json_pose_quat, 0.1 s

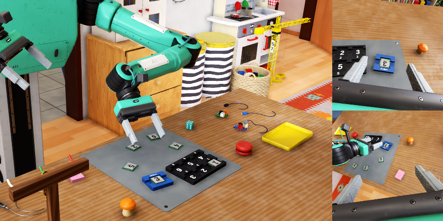R 503 -161 1042, 56 52 -65, 57 -81 -15, 110. L 680 84 862, 82 -9 -57, -10 -99 0, 81. Camera 1625 -634 1495, -70 58 -42, 62 78 5
{"right": {"position": [0.503, -0.161, 1.042], "rotation": [0.191, -0.874, -0.244, -0.375], "gripper": 0.110}, "left": {"position": [0.680, 0.084, 0.862], "rotation": [0.025, 0.885, -0.046, 0.463], "gripper": 0.081}}

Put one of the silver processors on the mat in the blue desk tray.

{"right": {"rotation": [0.191, -0.873, -0.244, -0.375]}, "left": {"position": [0.670, 0.084, 0.870], "rotation": [0.024, 0.885, -0.045, 0.463]}}
